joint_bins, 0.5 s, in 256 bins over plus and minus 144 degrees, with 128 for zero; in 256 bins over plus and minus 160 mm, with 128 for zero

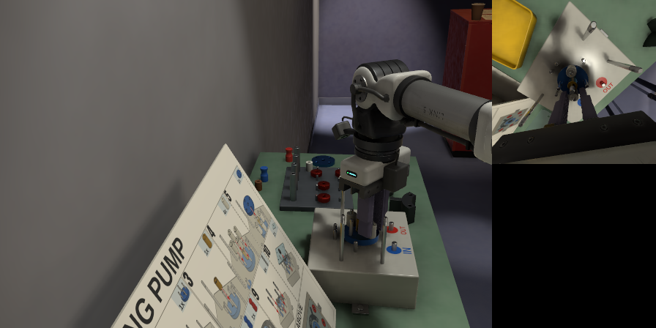R joints -72 100 83 132 78 89 -21, 593 30 944, 1 0 -100, -63 -77 -1, 22. Torso joints 622. Base. Camera 645 715 1348, 19 -90 -40, -98 -18 -5

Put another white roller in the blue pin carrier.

131 131 121 125 121 132 131 60 128 128 128 128
